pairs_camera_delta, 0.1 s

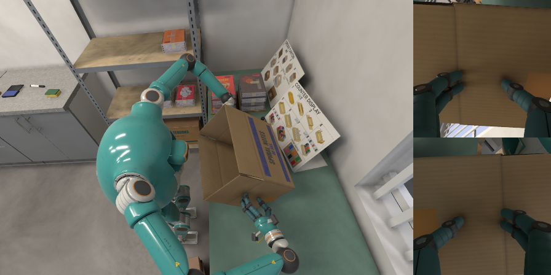R 181 245 826, -29 -58 76, -82 -26 -51, 60, tips 0 -39 145, 12 38 146, -12 38 146. L 142 -52 1071, 10 76 -64, 83 29 48, 63, tips 0 41 145, 12 -40 147, -12 -39 147. Base. Camera 1015, -9 -63 -78

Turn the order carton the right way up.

R: position x=-9 y=-3 z=+5 rotation rx=-0.1 ry=-6.7 rz=+6.1 grip=+1 thumb thumb_x=+0 thumb_y=+0 thumb_z=+0 index index_x=+0 index_y=+0 index_z=+0 middle middle_x=+0 middle_y=+2 middle_z=+0 | L: position x=-1 y=+5 z=-2 rotation rx=-1.0 ry=-6.4 rz=+7.2 grip=-1 thumb thumb_x=+0 thumb_y=+0 thumb_z=+0 index index_x=+0 index_y=+3 index_z=+0 middle middle_x=+0 middle_y=-2 middle_z=+1 | base forward=+0 left=+0 turn_left=+0.0
